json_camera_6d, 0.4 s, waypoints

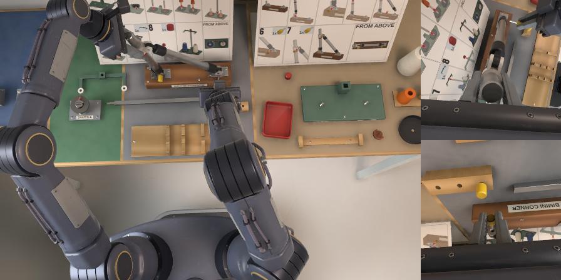R 26 -148 1174, -1 -33 95, -100 3 0, 12. L -192 -243 1032, 49 13 86, 21 94 -26, 31. Base. Camera 1989, -1 -24 -97
{"right": {"position": [0.026, -0.148, 1.174], "rotation": [0.032, 0.945, 0.326, -0.999, 0.033, 0.002], "gripper": 0.012}, "left": {"position": [-0.192, -0.243, 1.032], "rotation": [0.847, -0.310, -0.432, 0.210, 0.941, -0.263], "gripper": 0.031}, "base": [0.000, 0.000, 0.000]}

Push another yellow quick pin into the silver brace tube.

{"right": {"position": [0.026, -0.150, 1.176], "rotation": [0.028, 0.945, 0.325, -1.000, 0.030, -0.002], "gripper": 0.000}, "left": {"position": [-0.192, -0.243, 1.031], "rotation": [0.847, -0.310, -0.432, 0.210, 0.942, -0.263], "gripper": 0.000}, "base": [0.000, 0.000, 0.000]}
